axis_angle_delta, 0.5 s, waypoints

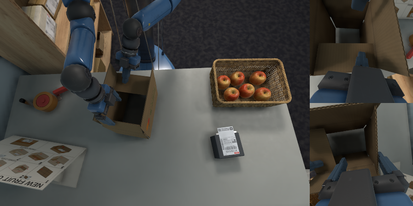R 627 -76 270, 17 21 -96, 98 -16 13, 94. L 464 -49 206, 59 -26 -76, -40 -92 0, 0. Base. Camera 791 99 879, -30 -2 -95, 3 100 -3

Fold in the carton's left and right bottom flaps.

right position: -5.0 0.8 -1.7; rotation: -0.16 0.98 0.11 2.0; gripper: 9.4
left position: -0.1 0.1 -0.3; rotation: -0.46 0.89 0.00 0.5
base: 0.0 0.0 0.0
